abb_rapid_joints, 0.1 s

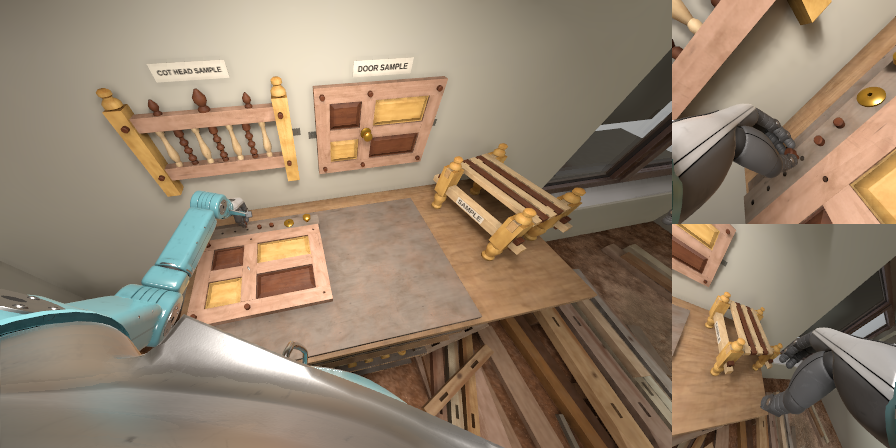R joints 120 87 -113 117 61 -56 45, 470 -426 417, 21 -2 -98, 97 -10 21, 58, tips 15 11 125, 21 84 126, 5 84 126. L joints 12 28 10 77 15 -58 16, 474 505 95, 0 0 -100, -88 -47 0, 7, tips 15 -37 124, 24 -59 125, 6 -59 125. Torso joints 510. Base. Head 19 50. Camera 93 25 703, 61 21 -77, 33 -95 0
T_ROB_R: MoveAbsJ [119.9,86.6,-112.9,117.0,61.5,-56.1,45.1], vmax, fine, tool0;
T_ROB_R: g_MoveTo 58.3;
T_ROB_R: Set_thumb [15.5,10.6,124.5];
T_ROB_R: Set_index [21.3,83.7,125.6];
T_ROB_R: Set_middle [4.7,84.1,125.8];
T_ROB_L: MoveAbsJ [12.2,28.1,9.6,77.2,15.2,-57.7,16.3], vmax, fine, tool0;
T_ROB_L: g_MoveTo 7.1;
T_ROB_L: Set_thumb [15.3,-37.0,123.5];
T_ROB_L: Set_index [24.0,-58.7,124.8];
T_ROB_L: Set_middle [6.1,-59.5,124.8];
Set_torso [510.1];
Set_base [0.0,0.0,0.0];
Set_head [19.1,50.1];

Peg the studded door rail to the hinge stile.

T_ROB_R: g_MoveTo 58.5;
T_ROB_R: Set_thumb [15.5,10.8,124.5];
T_ROB_R: Set_index [21.3,84.3,125.6];
T_ROB_R: Set_middle [4.7,84.3,125.8];
T_ROB_L: MoveAbsJ [5.5,30.4,9.5,85.5,23.2,-58.3,9.6], vmax, fine, tool0;
T_ROB_L: g_MoveTo 0.0;
T_ROB_L: Set_thumb [16.3,-46.0,120.5];
T_ROB_L: Set_index [23.0,-53.7,123.8];
T_ROB_L: Set_middle [5.9,-53.1,122.3];
Set_head [19.0,50.1];
